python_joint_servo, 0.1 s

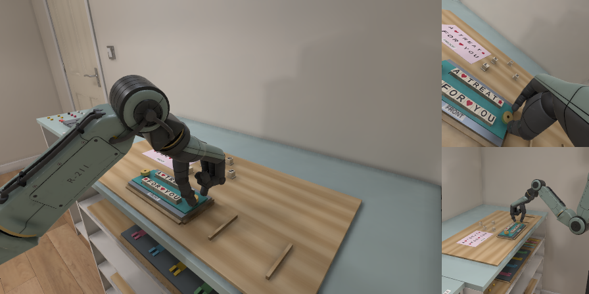R joints -33 7 119 13 -92 -18, 461 319 914, 0 0 -100, 58 82 0, 12, tips 15 33 149, 21 75 150, 8 53 90, -13 49 80. Torso joints 656. Base. Camera 558 -116 1220, -9 91 -40, 100 10 -1
arm.servo_j([-0.569, 0.127, 2.084, 0.226, -1.602, -0.311])
arm.gripper.move(0.012)
arm.move_thumb(0.015, 0.033, 0.149)
arm.move_index(0.021, 0.075, 0.150)
arm.move_middle(0.008, 0.053, 0.090)
arm.move_ring(-0.013, 0.049, 0.080)
torso.move(0.656)
base.move(0.000, 0.000, 0.000)

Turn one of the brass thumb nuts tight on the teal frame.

arm.servo_j([-0.607, 0.110, 2.101, 0.206, -1.595, -0.281])
arm.gripper.move(0.010)
arm.move_thumb(0.020, 0.036, 0.149)
arm.move_index(0.021, 0.077, 0.150)
